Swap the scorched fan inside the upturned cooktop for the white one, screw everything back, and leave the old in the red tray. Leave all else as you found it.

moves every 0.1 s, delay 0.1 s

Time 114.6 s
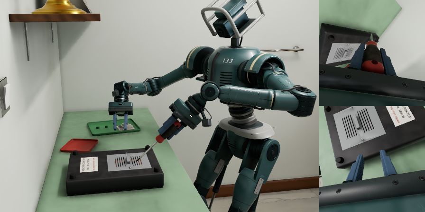C514 R457626642502574433400500497036e492597744 L505599543430571499438437453031e617569541

B508518525
B511525536
B512529541
L501500500500500501500 B512529541
B511524534
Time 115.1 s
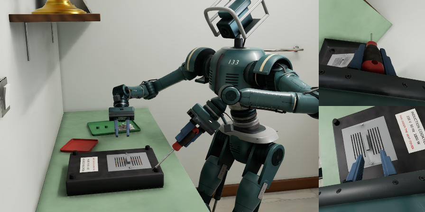C514 R462626619508574433401500488036e487597724 L518599526430571492442437448031e631569533

L500500500 B507516523
B503507511
hold
hold
hold
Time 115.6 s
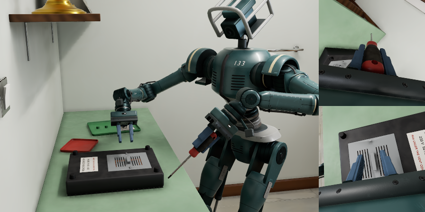C514 R468626602513574434402500481036e485597708 L531599512430570487447437444031e642569529

hold
hold
hold
R501504500
R501510499
R503519499
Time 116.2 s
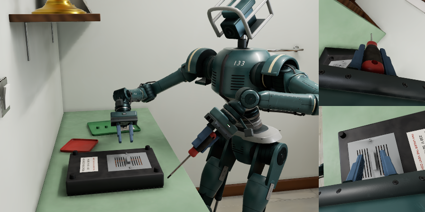C514 R468627602513574434402500481036e485597708 L530599513430570487447437444031e642569529

R503527498
R504530498500501500500
R503528498
R503524498
R501519497
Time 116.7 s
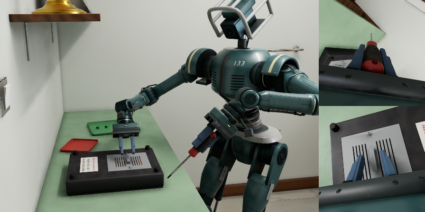C514 R469639601513574434402500481036e487601708 L530599512430570487447437444031e642569529

R501513497
R500508498
hold
hold
R500500500500500500464
